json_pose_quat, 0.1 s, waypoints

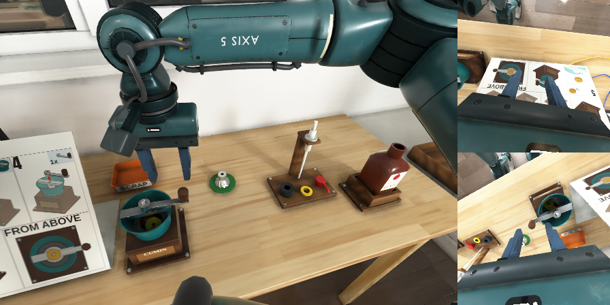R 380 54 231, 0 1 -100, 4 100 1, 46. L 282 386 209, 0 0 -100, 0 100 0, 48. Base. Head -8 41. Camera 113 -11 499, 75 -10 -66, -14 -99 0
{"right": {"position": [0.380, 0.054, 0.231], "rotation": [0.002, 0.021, 1.000, 0.004], "gripper": 0.046}, "left": {"position": [0.282, 0.386, 0.209], "rotation": [0.001, 0.000, 1.000, 0.001], "gripper": 0.048}, "base": [0.000, 0.000, 0.000], "head": [-0.137, 0.715]}

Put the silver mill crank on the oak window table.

{"right": {"position": [0.384, 0.083, 0.231], "rotation": [-0.002, 0.242, 0.970, 0.002]}, "left": {"position": [0.283, 0.386, 0.209], "rotation": [0.000, 0.000, 1.000, 0.000]}}
